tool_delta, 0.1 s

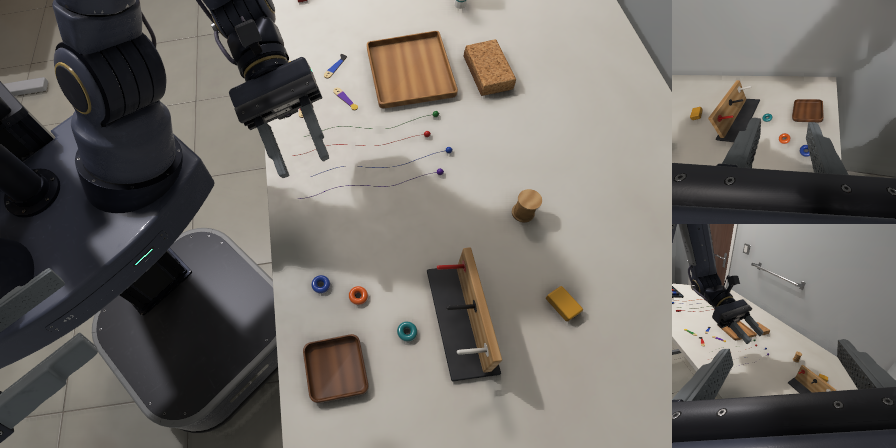R -270 368 117, 71 7 70, 66 -41 -63, 110. L -95 514 366, 33 37 -87, -94 19 -28, 48. Camera 711, -9 88 46, 100 10 0

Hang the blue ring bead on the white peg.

R500500500500500500500 L476512545482491506500
